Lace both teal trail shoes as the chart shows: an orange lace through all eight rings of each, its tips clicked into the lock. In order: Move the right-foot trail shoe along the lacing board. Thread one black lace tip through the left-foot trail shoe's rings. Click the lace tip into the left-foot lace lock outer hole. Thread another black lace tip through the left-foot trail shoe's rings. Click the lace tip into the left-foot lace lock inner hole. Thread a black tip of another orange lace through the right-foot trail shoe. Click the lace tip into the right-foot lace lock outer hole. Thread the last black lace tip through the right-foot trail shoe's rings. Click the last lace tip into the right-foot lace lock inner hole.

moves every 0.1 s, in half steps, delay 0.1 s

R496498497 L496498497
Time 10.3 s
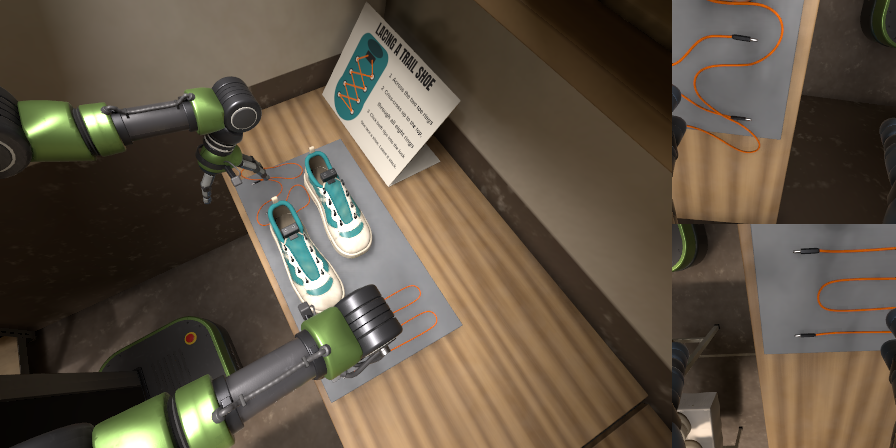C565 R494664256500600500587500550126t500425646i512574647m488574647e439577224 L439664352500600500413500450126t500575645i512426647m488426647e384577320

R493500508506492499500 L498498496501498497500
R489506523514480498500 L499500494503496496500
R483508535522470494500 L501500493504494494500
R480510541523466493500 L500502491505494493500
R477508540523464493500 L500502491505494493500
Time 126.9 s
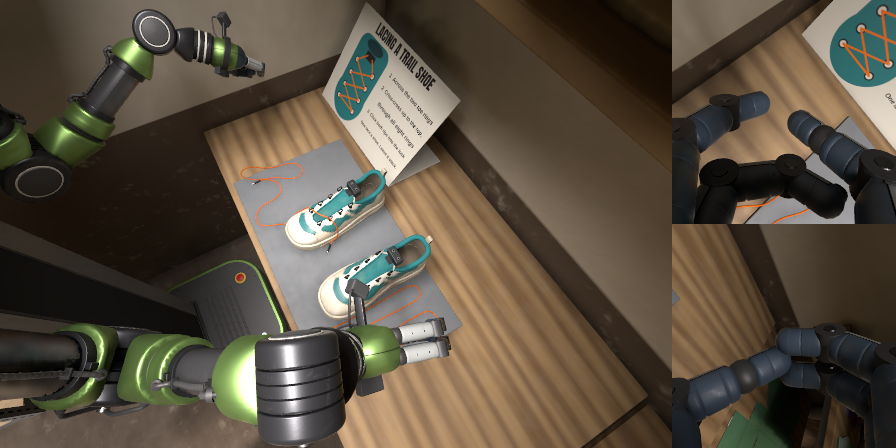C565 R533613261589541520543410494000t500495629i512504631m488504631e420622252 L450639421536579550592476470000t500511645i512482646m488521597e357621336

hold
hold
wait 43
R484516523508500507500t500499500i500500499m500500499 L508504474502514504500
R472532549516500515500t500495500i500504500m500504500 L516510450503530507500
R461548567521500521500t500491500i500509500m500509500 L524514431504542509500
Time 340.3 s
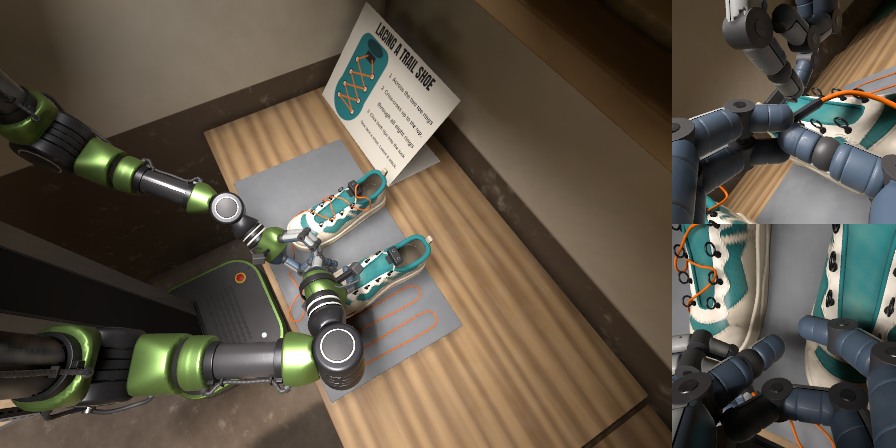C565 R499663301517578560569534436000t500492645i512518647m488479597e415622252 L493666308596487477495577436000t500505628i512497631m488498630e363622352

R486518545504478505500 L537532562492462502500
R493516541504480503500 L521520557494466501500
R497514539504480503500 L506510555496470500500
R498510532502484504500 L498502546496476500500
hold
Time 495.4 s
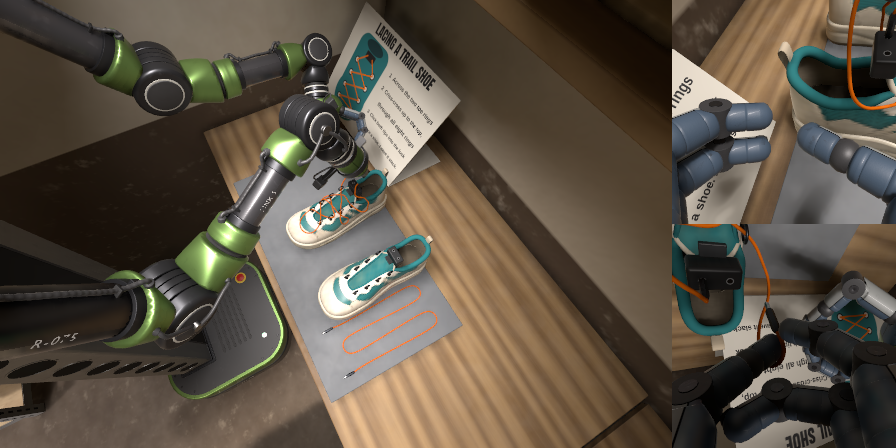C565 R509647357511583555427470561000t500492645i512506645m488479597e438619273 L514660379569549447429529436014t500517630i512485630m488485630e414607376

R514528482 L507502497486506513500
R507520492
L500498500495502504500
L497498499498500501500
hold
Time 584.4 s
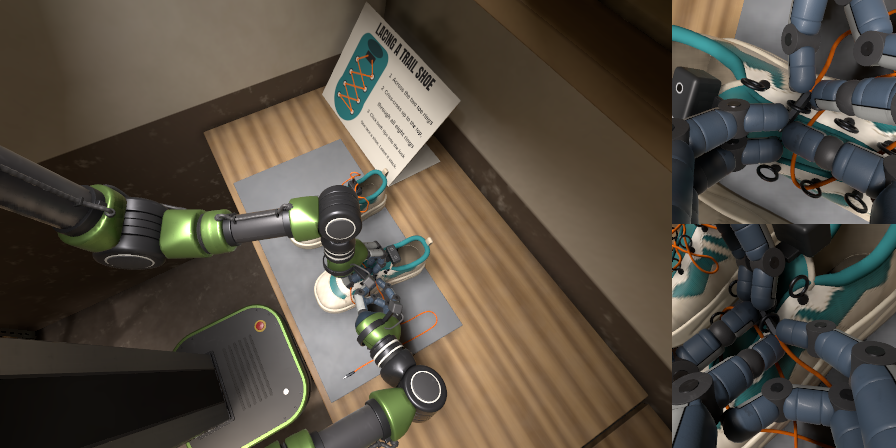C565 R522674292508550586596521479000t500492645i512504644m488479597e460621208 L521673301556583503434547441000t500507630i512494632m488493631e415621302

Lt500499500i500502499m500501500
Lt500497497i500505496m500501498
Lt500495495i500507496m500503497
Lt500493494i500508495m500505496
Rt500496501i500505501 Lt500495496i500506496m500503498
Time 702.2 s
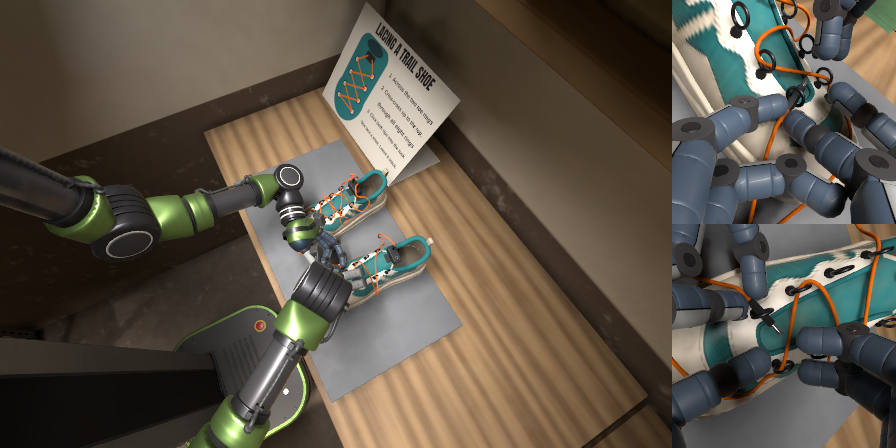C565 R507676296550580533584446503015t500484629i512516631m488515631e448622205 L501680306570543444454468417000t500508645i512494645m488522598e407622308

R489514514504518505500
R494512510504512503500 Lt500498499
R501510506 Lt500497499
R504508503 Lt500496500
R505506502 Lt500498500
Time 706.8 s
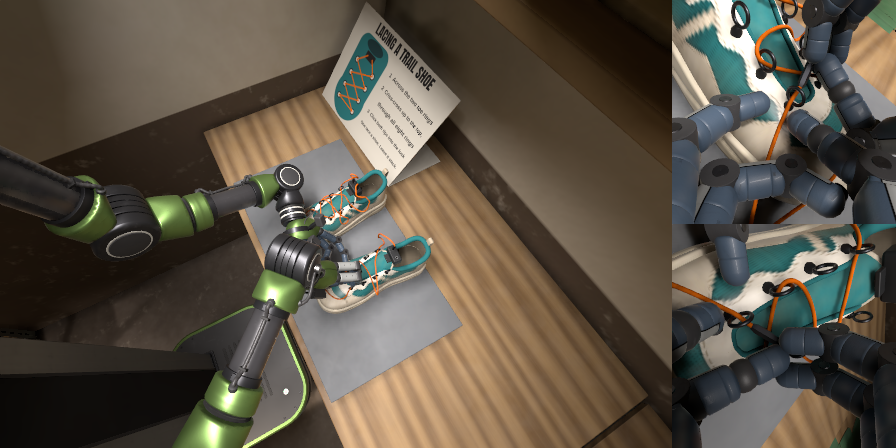C565 R510674296574566512566425510000t500495630i512506631m488501630e449622210 L501680306570543444454468417000t500511646i512482647m488522598e407622307

R498490483534496473500 L486482507
R496490482539494475500 L485480505
R498490481539492475500 L490474498501500506500
R498490481542492476500 L494470492501498511500
R498490483542492476500 L498466486502498514500
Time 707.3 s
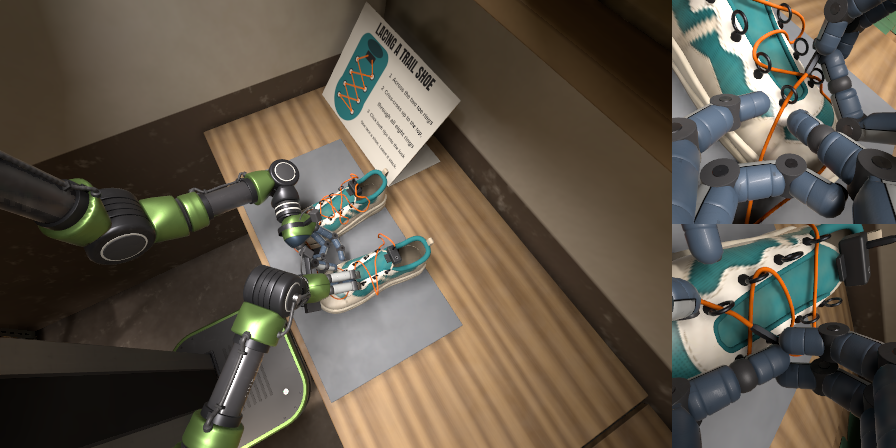C565 R510672294583549526552415494000t500495630i512506632m488501630e444622197 L498677307570544444454468417000t500511646i512482647m488522598e404622306

R498488483540492476500 L498466483502498514500
R499490485533492480500 L502466481501498515500
R498492487526494485500 L504468480498498519500
L509480478495498522500
L511492477494500525500
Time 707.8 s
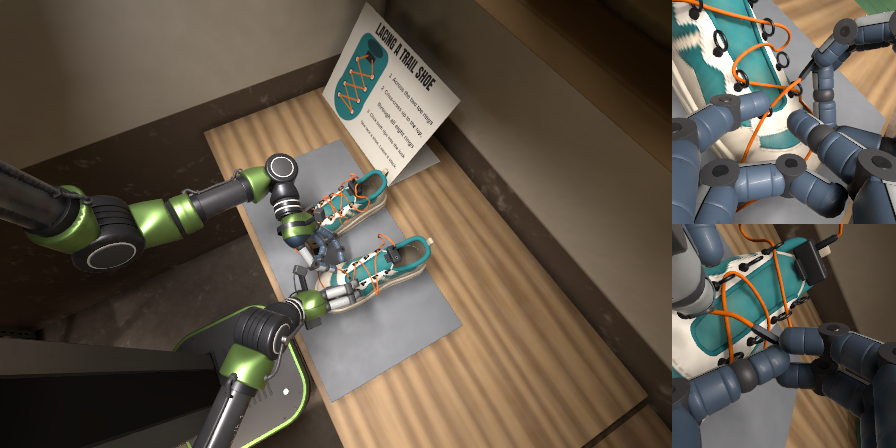C565 R511670291587527541539412474000t500495630i512506632m488501630e439621185 L498670304565552445459463416000t500511646i512482647m488522598e401622303

L507500483495500518500
hold
hold
hold
hold
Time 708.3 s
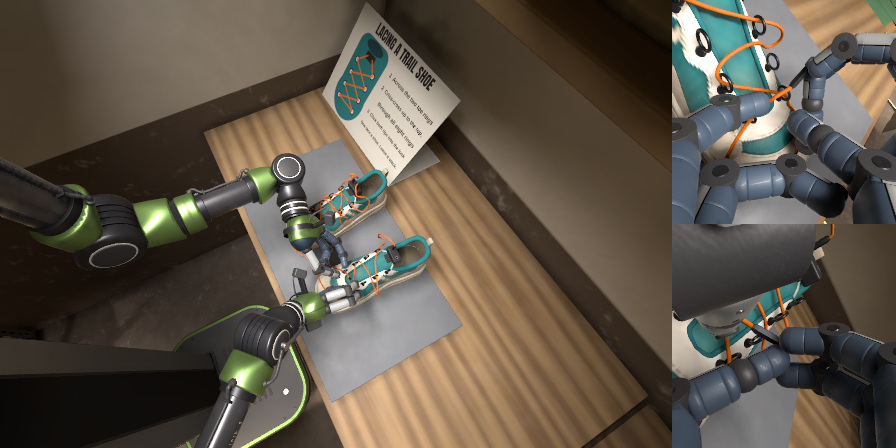C565 R511669291587525542538412471000t500495630i512506632m488501630e439620183 L500669301559558444464457417000t500511646i512482647m488522598e402622303

hold
R499498498 L505500493499498498500
L513500485497494495500
L516502477497492493500
L515502475496492491500
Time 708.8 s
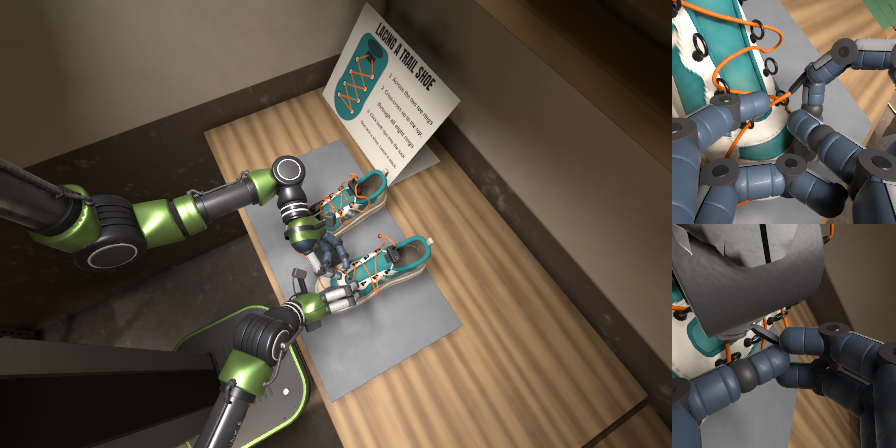C565 R511669290587525542538412471000t500495630i512506632m488501630e439620183 L501669299561557444465456417000t500511646i512482647m488522598e402622303

L511506481
L510510489
L507510497
L507506501t500501500
hold
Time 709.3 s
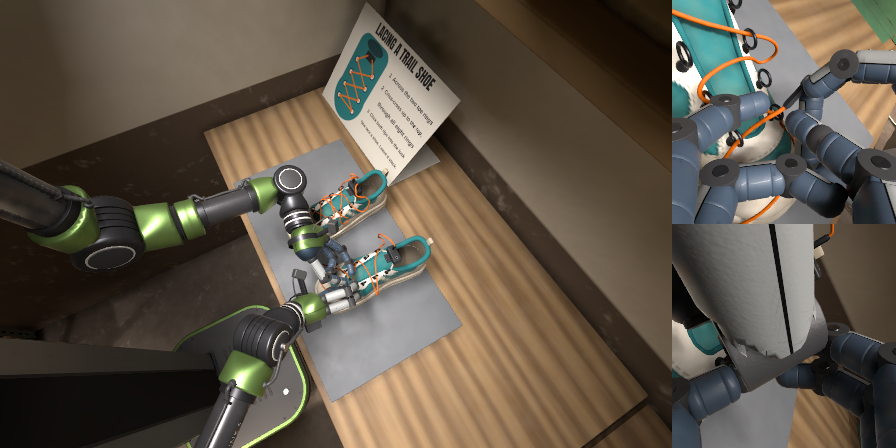C565 R511669290587525542538412471000t500495630i512506632m488501630e439620183 L504671297564554445466456417000t500510646i512482647m488522598e402622303

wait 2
Lt500498500i500503501
L499500498i500504500
Li500505499
Li500506498
Li500506499
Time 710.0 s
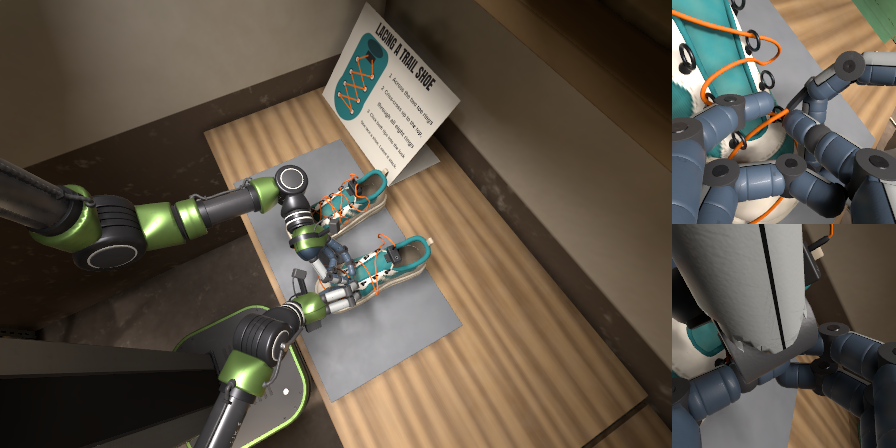C565 R511669290587524542538412471000t500495630i512506632m488501630e439620183 L505671297564554445466456417000t500508645i512486647m488522598e402622303

Li500505499
Li500505499
Li500505499
Lt500499499i500504499
hold
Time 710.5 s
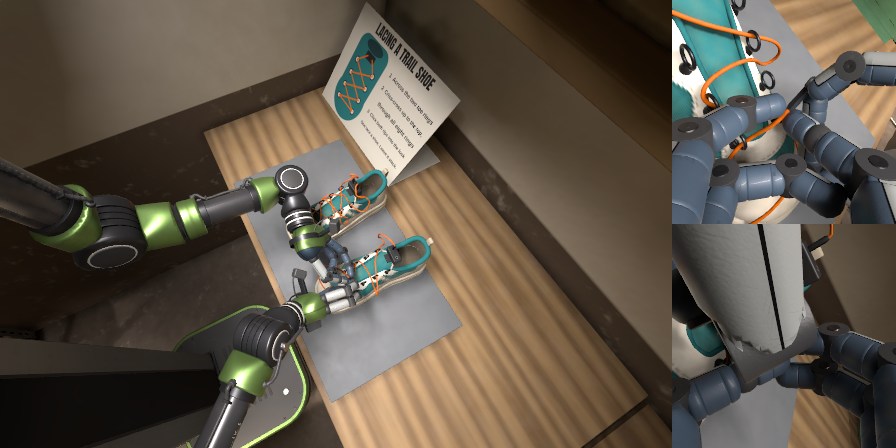C565 R511669290587525542538412471000t500495630i512506632m488501630e439620183 L505671297564554445466456417000t500508645i512493645m488522598e402622303

hold
Rt500505497i500495497m500497498 Lt500499499
Rt500499500i500499500m500499500
Rt500498500i500502500m500502500
Rt500497500i500503500m500503500
Rt500496500i500505500m500504500 Lt500499500
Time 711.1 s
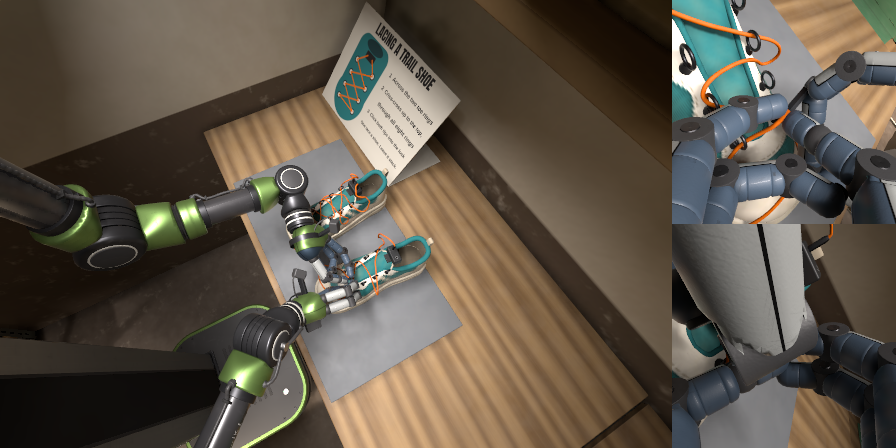C565 R511669290587525542538412471000t500493630i512507632m488503631e439620183 L505671297564554445466456417000t500508644i512494645m488522598e402622303

Rt500491500i500510500m500510500
Rt500492499i500507499m500511500
hold
Lt500500501
hold
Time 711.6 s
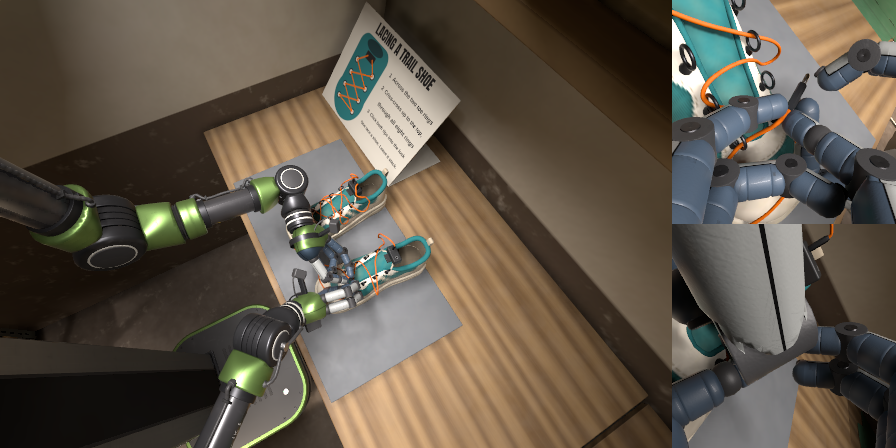C565 R511669290587525542538412471013t500485630i512515631m488513630e439620183 L505671297564554445466456417000t500508645i512494645m488522598e402622303

hold
hold
hold
hold
R496498497t500499500
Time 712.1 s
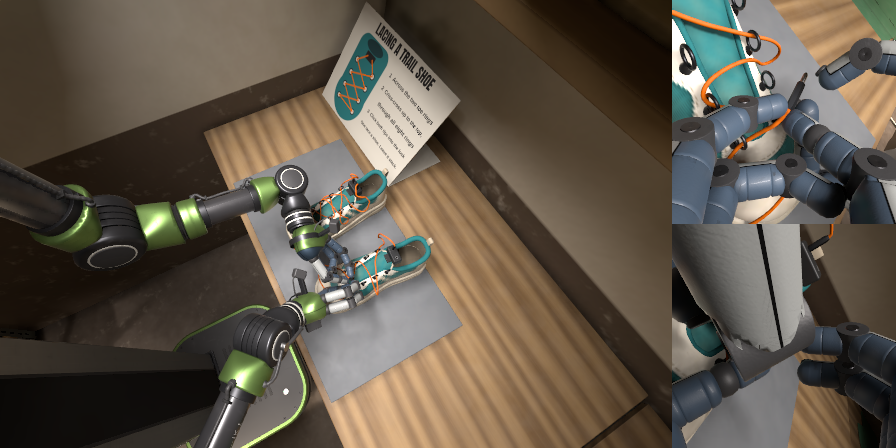C565 R511669290587525542538412471014t500484629i512516631m488515631e439620183 L505671297564554445466456417000t500507645i512493645m488522598e402622303

R492496493
R487492486
R485490483 Lt500500499
R487490482
R490490480
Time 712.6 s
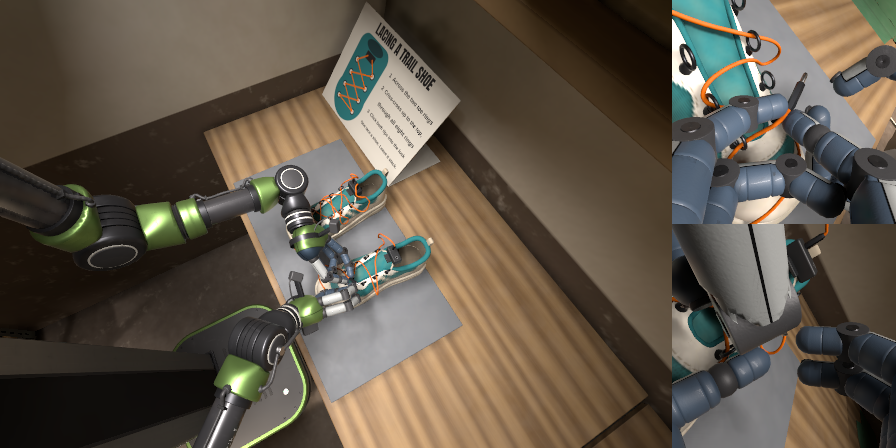C565 R509668288587525542539412471015t500483629i512516631m488515631e438620180 L505671297564554445466456417000t500508645i512494645m488522598e402622303

R494490483t500501500
hold
hold
R499498498
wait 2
R505500497498504514500 L499500503510502497500
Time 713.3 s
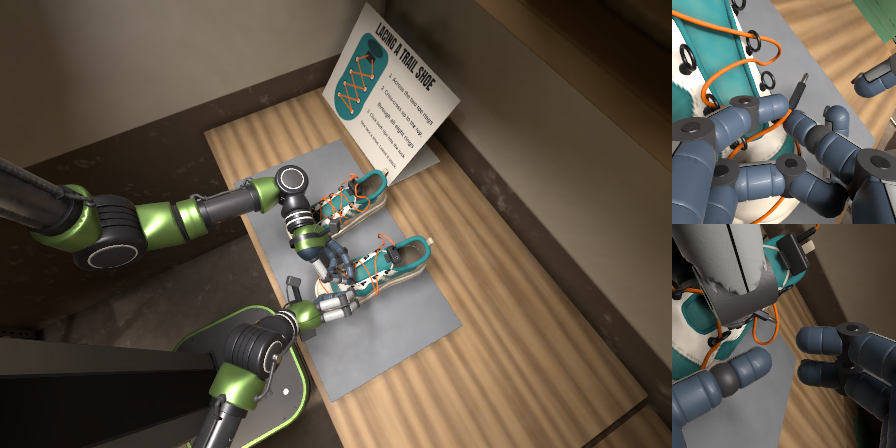C565 R508667286587525542538412471014t500484629i512516631m488515631e437619178 L505671297564554445466456417000t500508645i512494645m488522598e402622303

R514504498497508530500 L500500504519504498500
R521504497498510541500 L502500508525508497500
R521506499498510546500 L502500508525508497500
R521504497500506547500 L504500509525508497500
R521504499501504548500 L503500507525508497500
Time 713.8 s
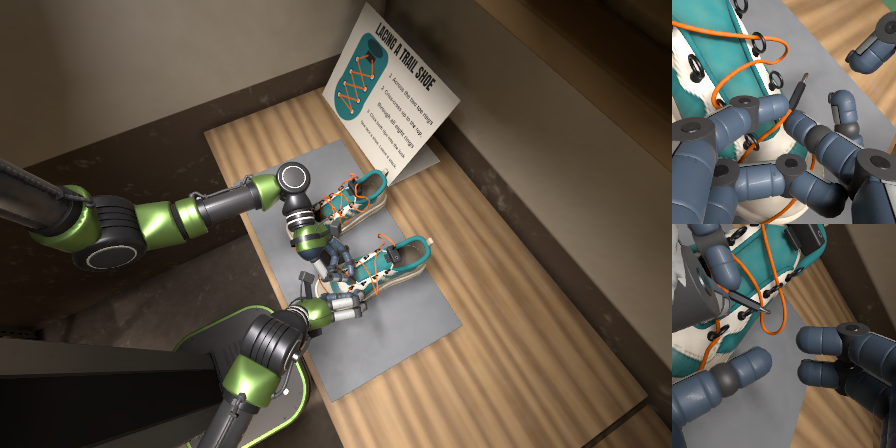C565 R512669285580548536559425470014t500484629i512516631m488515631e436620185 L505672299563560451461470413000t500508645i512494645m488522598e402622303

R521506497505500547500 L503500507526508499500
R519506498507498548500 L501500506526508499500
R519508498509494547500 L501500506526508499500
R517506498511492546500 L502500508525508497500
R517506498515490544500 L503500507525510497500
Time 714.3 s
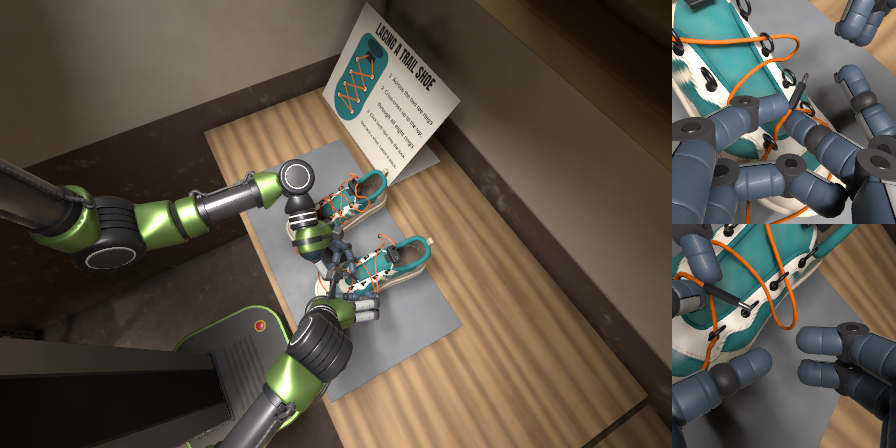C565 R516671285558571541581451468014t500484629i512516631m488515631e439622194 L506672301561568460456488411000t500508645i512494645m488522598e402622303

R514508498516490543500 L503500507526510499500
R514508498518488542500 L503500505526510499500
R513508498520488541500 L503500505526508499500
R510508502521486539500 L503500505526508499500
R504510503523486538500 L503500507526508499500
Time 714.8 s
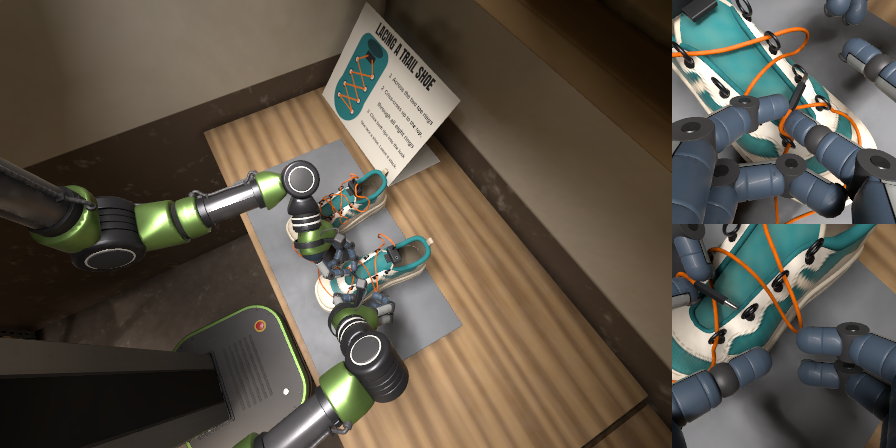C565 R518673285530578555594483472014t500484629i512516631m488515631e446622202 L507673302560574469450505414000t500508645i512494645m488522598e403622303

R501510506524484537500 L503498507526510499500
R500510504525486539500 L503500505526510499500
R501510506525486539500 L503500505526510499500
R498508505522488536500 L503500505524508499500
R497504504517490525500 L500500504517506498500
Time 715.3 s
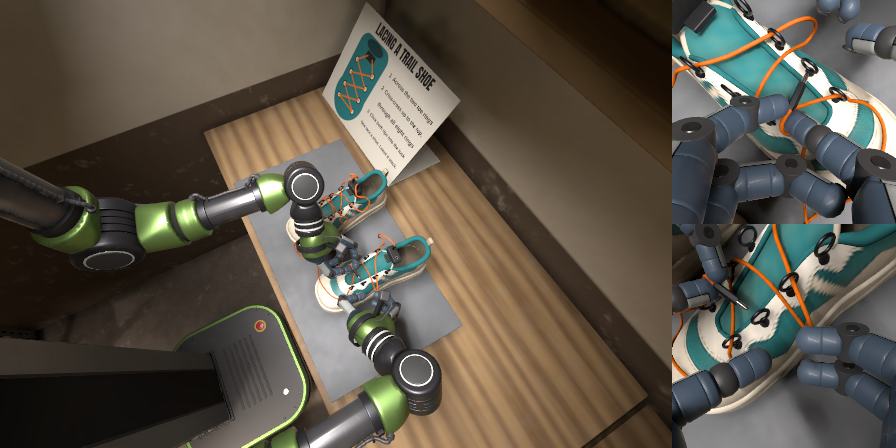C565 R518675287505572569597512481014t500484629i512516631m488515631e455622206 L508673304559578479444520419000t500509645i512494645m488522598e403622302

hold
hold
L498500501
R498500501
hold
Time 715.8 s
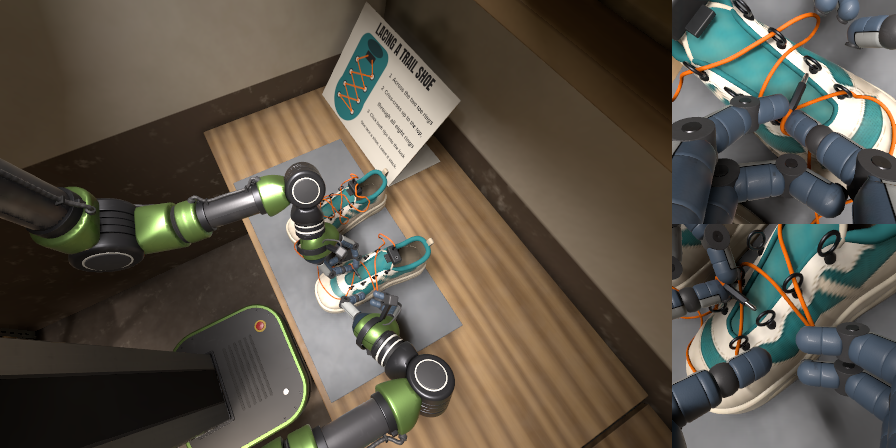C565 R517675287496568573597521485014t500484629i512516631m488515631e460621208 L508673304559579482443525422000t500509645i512495645m488522598e403622302

hold
L500500500499500503500
L504500498497502508500
L508500494495504509500
R498502501 L510502489
R500502500503498501500 L508504485
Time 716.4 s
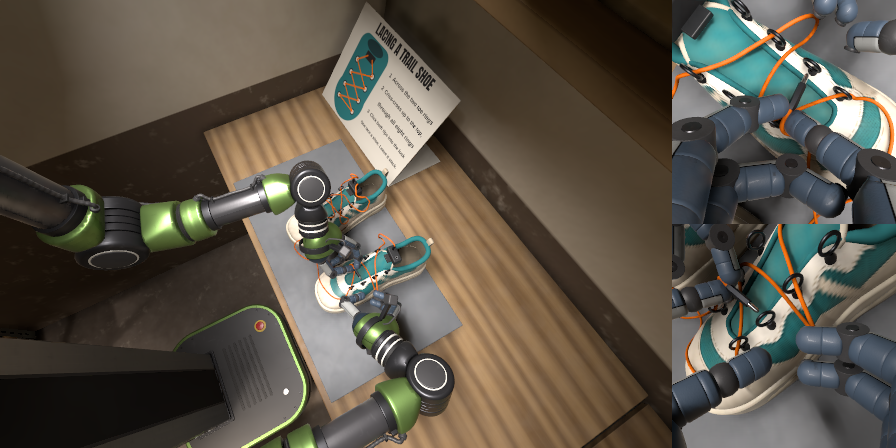C565 R518675288497568573597521485014t500484629i512516631m488515631e460621208 L509673304556581480441521422000t500509645i512494645m488522598e405622303

L507504483
L508502485
R497498499502500499500 L508502485502502499500
R497500499502500499500 L509502487506506499500
L507500488512510497500
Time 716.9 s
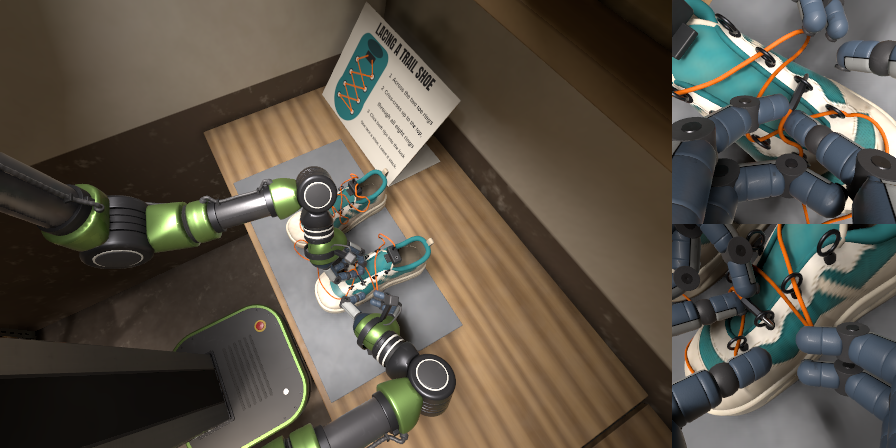C565 R518676288496567574597521486014t500484629i512516631m488515631e461621208 L511674300555581479440521423000t500509645i512494645m488522598e408622303

R499500498502498499500 L508500489515514495500
L507500488517516494500
R497500499502498499500 L505500491513514496500
R497500499
L499498498
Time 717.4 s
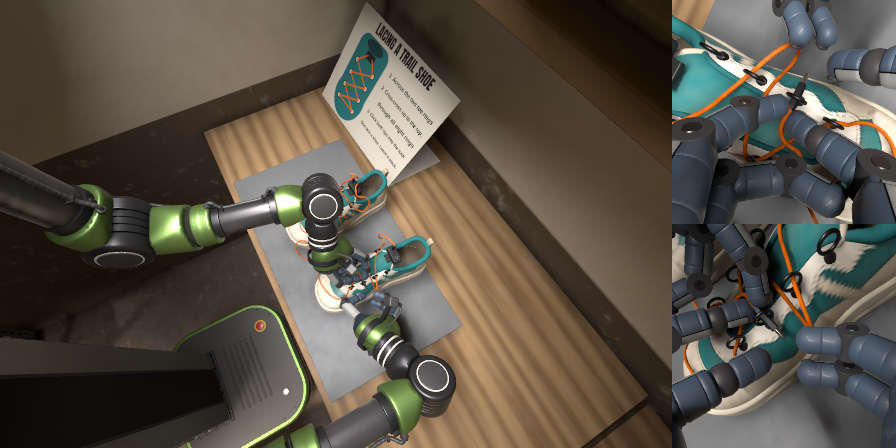C565 R518676287495566575597521487014t500484629i512516631m488515631e461621209 L513675298556581482434530431000t500509645i512494645m488522598e409622303

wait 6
L498498501
hold
hold
hold
R496500511488500503500
R492500520477500507500 L497500499
